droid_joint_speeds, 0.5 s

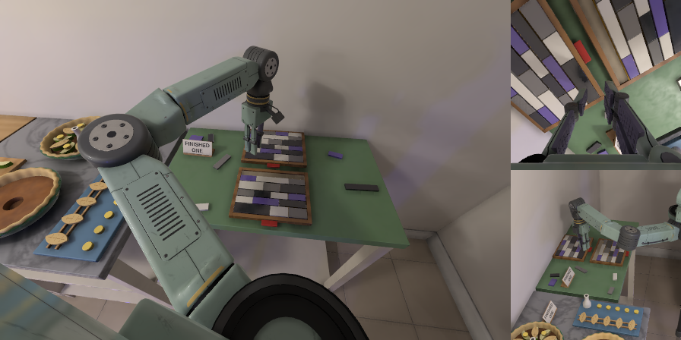R joints -71 103 85 93 75 100 82, 693 215 882, -10 2 -99, -96 27 11, 29. Torso joints 586. Base. Head 22 48. Camera 229 29 1313, 62 25 -74, 37 -93 0

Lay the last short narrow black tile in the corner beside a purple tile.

[0.02, -0.08, 0.02, -0.66, 0.21, -0.01, 1.36, 0.76, 0.000, 0.000, 0.000, 0.000, 0.00, 0.00]
